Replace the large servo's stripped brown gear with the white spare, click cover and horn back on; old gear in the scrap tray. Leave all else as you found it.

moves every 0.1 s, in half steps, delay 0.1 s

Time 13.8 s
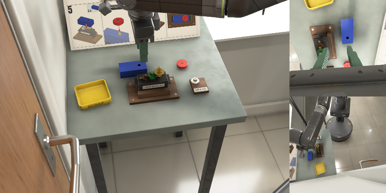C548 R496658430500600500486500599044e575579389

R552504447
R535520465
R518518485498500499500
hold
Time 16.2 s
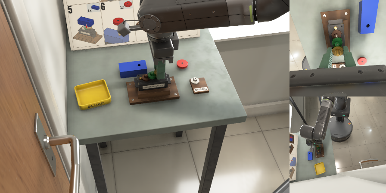C548 R506666421500600500486500599025e582570383

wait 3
R501488498
R503476502
R511472520
R518478543
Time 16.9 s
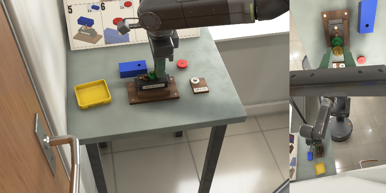C548 R506664421500600500486500599025e583569383

R522500564
R525526575
R525552568
R521566554
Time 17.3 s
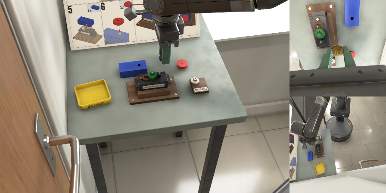C548 R511664434500600499486501599025e584570390

R515570534502500501500
R507566516
R504548505
R503526499500500500519
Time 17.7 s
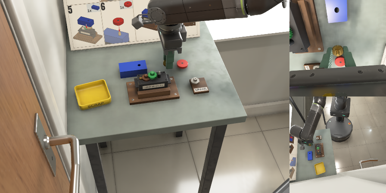C548 R514679442500600500486500599025e580576396

R503510499
R501502498
hold
hold
